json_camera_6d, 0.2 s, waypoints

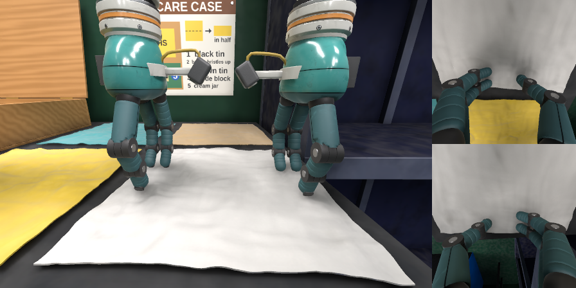R 105 34 229, 0 96 29, 3 -29 96, 41, tips 0 -30 145, 12 29 146, -12 29 146. L -89 29 234, 1 95 30, -3 30 -95, 42, tips 0 30 146, 12 -29 146, -12 -29 146. Base. Head 0 17. Camera 120, 0 -96 -29
{"right": {"position": [0.105, 0.034, 0.229], "rotation": [-1.000, -0.006, 0.030, 0.030, -0.293, 0.956], "gripper": 0.041, "thumb": [0.000, -0.030, 0.145], "index": [0.012, 0.029, 0.146], "middle": [-0.012, 0.029, 0.146]}, "left": {"position": [-0.089, 0.029, 0.234], "rotation": [1.000, 0.003, -0.026, -0.026, 0.303, -0.953], "gripper": 0.042, "thumb": [0.000, 0.030, 0.146], "index": [0.012, -0.029, 0.146], "middle": [-0.012, -0.029, 0.146]}, "base": [0.000, 0.000, 0.000], "head": [0.000, 0.299]}

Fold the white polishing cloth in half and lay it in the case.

{"right": {"position": [0.105, 0.037, 0.229], "rotation": [-1.000, -0.006, 0.030, 0.030, -0.292, 0.956], "gripper": 0.041, "thumb": [0.000, -0.030, 0.145], "index": [0.012, 0.028, 0.146], "middle": [-0.012, 0.028, 0.146]}, "left": {"position": [-0.089, 0.032, 0.235], "rotation": [1.000, 0.003, -0.027, -0.026, 0.302, -0.953], "gripper": 0.042, "thumb": [0.000, 0.030, 0.145], "index": [0.012, -0.029, 0.146], "middle": [-0.012, -0.029, 0.146]}, "base": [0.000, 0.000, 0.000], "head": [0.002, 0.297]}
